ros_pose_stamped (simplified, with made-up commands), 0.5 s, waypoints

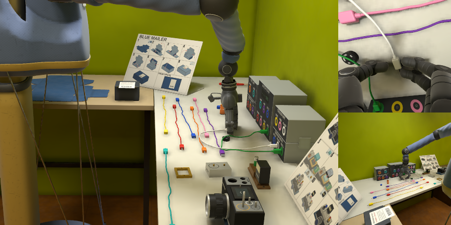R 730 -239 5, 11 -4 -99, 39 92 0, 26, tips 0 -25 158, 15 24 160, -15 23 160. Base. Camera 90 -1874 640, 21 93 -31, 98 -22 3
pose: {position: {x: 0.7299, y: -0.2389, z: 0.0053}, orientation: {x: 0.199, y: 0.978, z: -0.009, w: 0.057}}
gripper: {position: 0.0257}
thumb: {thumb_x: 0.0000, thumb_y: -0.0247, thumb_z: 0.1581}
index: {index_x: 0.0152, index_y: 0.0236, index_z: 0.1599}
middle: {middle_x: -0.0152, middle_y: 0.0235, middle_z: 0.1602}
base: {forward: 0.0000, left: 0.0000, turn_left: 0.000}

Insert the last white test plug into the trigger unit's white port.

pose: {position: {x: 0.7132, y: -0.2311, z: 0.0013}, orientation: {x: 0.024, y: 0.998, z: 0.001, w: 0.057}}
gripper: {position: 0.0261}
thumb: {thumb_x: 0.0000, thumb_y: -0.0245, thumb_z: 0.1579}
index: {index_x: 0.0152, index_y: 0.0243, index_z: 0.1601}
middle: {middle_x: -0.0152, middle_y: 0.0239, middle_z: 0.1598}
